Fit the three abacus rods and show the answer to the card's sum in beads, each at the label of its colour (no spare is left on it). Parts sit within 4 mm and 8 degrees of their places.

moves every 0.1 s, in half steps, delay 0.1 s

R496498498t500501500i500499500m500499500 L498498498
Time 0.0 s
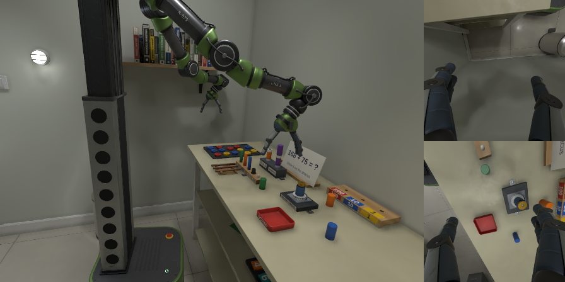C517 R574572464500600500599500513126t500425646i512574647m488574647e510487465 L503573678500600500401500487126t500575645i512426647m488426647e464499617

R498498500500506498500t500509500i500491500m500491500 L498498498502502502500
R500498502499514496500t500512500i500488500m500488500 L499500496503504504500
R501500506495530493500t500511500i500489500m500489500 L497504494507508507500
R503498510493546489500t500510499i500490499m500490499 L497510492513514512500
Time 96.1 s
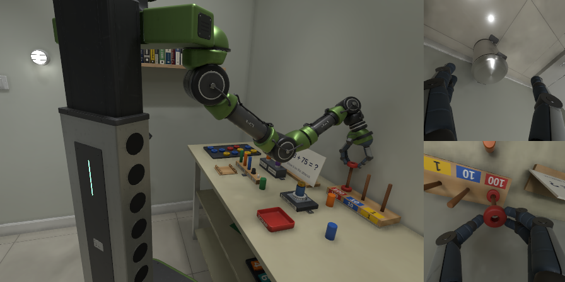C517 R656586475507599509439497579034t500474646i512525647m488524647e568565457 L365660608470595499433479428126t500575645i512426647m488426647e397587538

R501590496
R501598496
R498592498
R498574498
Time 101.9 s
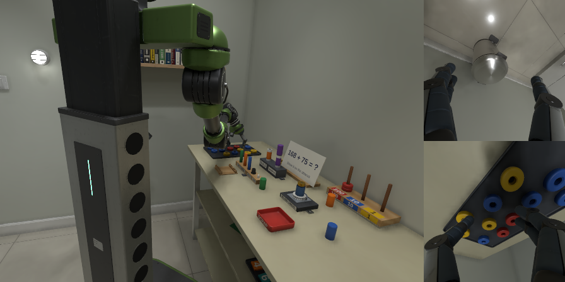C517 R544610592504596526407494536071t500455645i512544647m488544647e509572501 L365661609470596499433479428126t500575645i512426647m488426647e397587538

hold
hold
R502498496
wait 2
R502512496t500505500i500495500m500495500
R502526496500502500500
R503542494t500505500i500495500
R501546496t500505500i500495500m500495500
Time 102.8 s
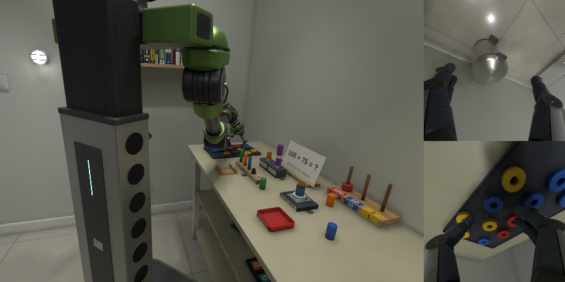C517 R544611592505596526407494537065t500458645i512541647m488541647e509572500 L365661609470596499433479428126t500575645i512426647m488426647e397587538

R501544496t500505500i500495500m500495500
R501534496t500505500i500495500m500495500
R501524496t500505500i500495500m500495500
R500514498t500505500i500495500m500495500
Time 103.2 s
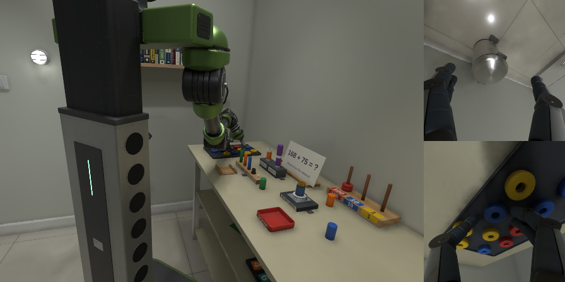C517 R544619592505596526407495537055t500464645i512535647m488536647e509573499 L365661609470596499433479428126t500575645i512426647m488426647e397587538

Rt500505500i500495500m500495500
Rt500505500i500495500m500494500
Rt500505500i500495500m500494500
Rt500505500i500495500m500494500
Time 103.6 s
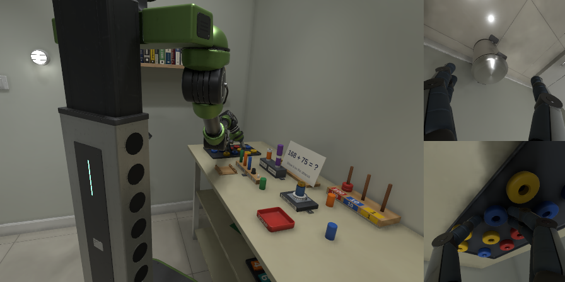C517 R544621592505596526407495537044t500469645i512530647m488530647e509573499 L365661609470596499433479428126t500575645i512426647m488426647e397587538

Rt500505500i500495500m500494500
Rt500505500i500495500m500494500
Rt500500499i500495500m500499500
Rt500504499i500497499m500497499
Rt500509498i500495499m500494498
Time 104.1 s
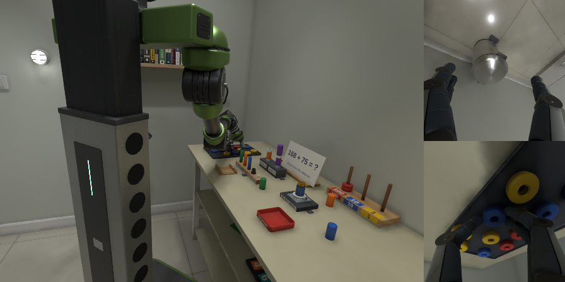C517 R544620592505596526407495537036t500472646i512525647m488525647e509573499 L365661609470596499433479428126t500575645i512426647m488426647e397587538

R502500496t500513497i500493498m500491497
Ri500492498
Ri500491498m500490498
R502492496
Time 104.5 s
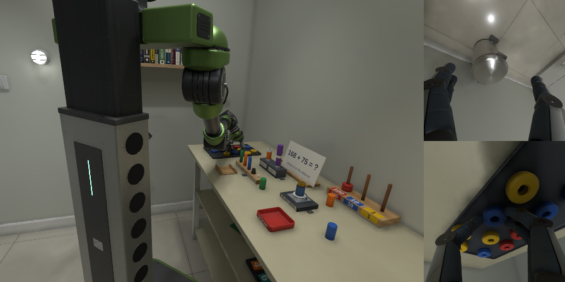C517 R544621592505596526407494537033t500474645i512525647m488524647e509573499 L365661609470596499433479428126t500575645i512426647m488426647e397587538

R502478496502500500500
R509456489508502499500t500507498i500494498m500493498
R523432477516504498500
R545416461525508495500
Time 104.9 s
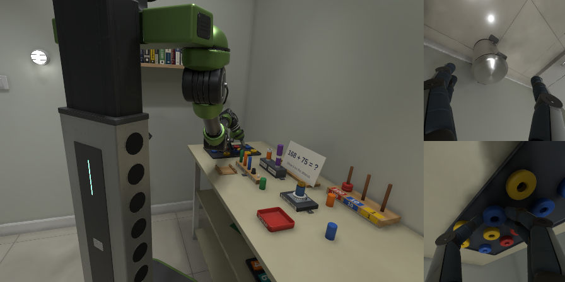C517 R545617591505596528408494538034t500474645i512525647m488524647e509574499 L365661609470596499433479428126t500575645i512426647m488426647e397587538

R565410448531510492500t500508498
R579412437531512492500t500509498i500493499m500493498
R585414430529514492500t500510497i500492498m500492497
R590416429525516491500t500511497m500491497
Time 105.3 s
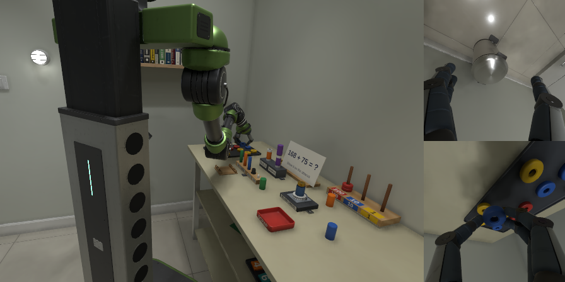C517 R556602584511590543410491542034t500474645i512525646m488524647e512581490 L365661609470596499433479428126t500575645i512426647m488426647e397587538

R592418429521516491500
R592420429517516492500
R592420429515516492500t500508498i500494498m500494498
R592424427513516494500
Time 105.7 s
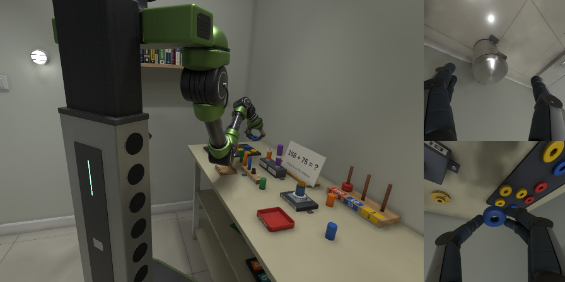C517 R573587571520582553414489549033t500474645i512525646m488524647e518585483 L365661609470596499433479428126t500575645i512426647m488426647e397587538

R592428423511516493500
R593436417509518493500i500494499
R594448411505520495500
R595462405502520496500
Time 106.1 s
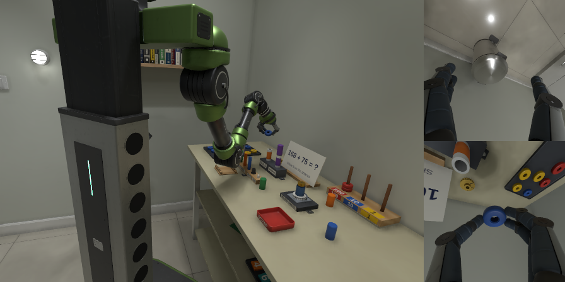C517 R587577560527579555418489556034t500474645i512525646m488524646e523585480 L365661609470596499433479428126t500575645i512426647m488426647e397587538

R593476401498520498500
R592486397496520498500
R592494395494522499500
R590496393494522501500
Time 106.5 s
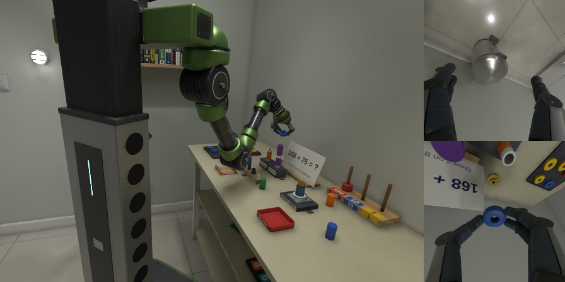C517 R604573542535579550425491566034t500474645i512525647m488524646e531585475 L365661609470596499433479428126t500575645i512426647m488426647e397587538

R590498393493522505500
R590498394491522505500
R592498395491522507500
R590498394489522507500
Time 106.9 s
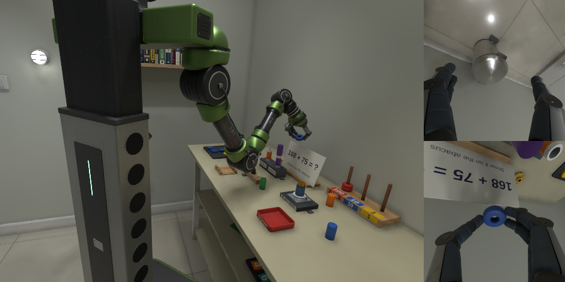C517 R619573524539582542434492575034t500474645i512525647m488524646e539583470 L365661609470596499433479428126t500575645i512426647m488426647e397587538

R589498390491522509500
R585498390491522509500
R583496386491522511500
R577498383491520511500
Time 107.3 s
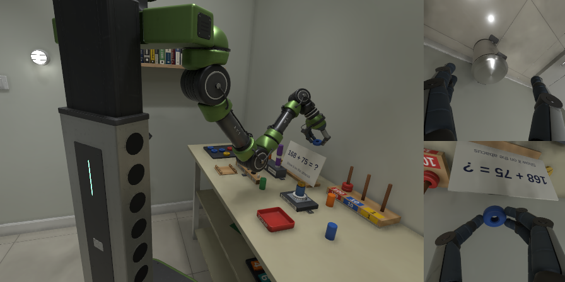C517 R632573508539586534443493582034t500474645i512525647m488524646e546581467 L365661609470596499433479428126t500575645i512426647m488426647e397587538

R574496380491520511500
R570498380490520513500
R566498377490522513500
R566498377490522515500
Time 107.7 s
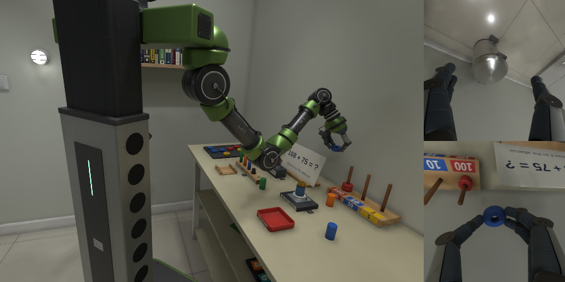C517 R645573488536590525454494588034t500474645i512525647m488524646e555576461 L365660608470596499433479428126t500575645i512426647m488426647e397587538

R564498375492522517500
R561496381492520517500
R556496390494518517500
R546496409494516515500
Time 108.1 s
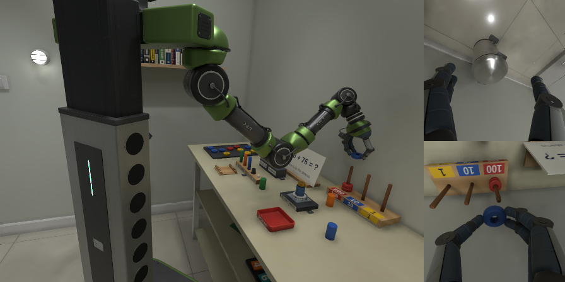C517 R655573468529594517465494594034t500474645i512525647m488524646e565570454 L365660608470596499433479428126t500575645i512426647m488426647e397587538

R533496434497512512500
R522498456497508508500
R511498473
R506498485498504502500
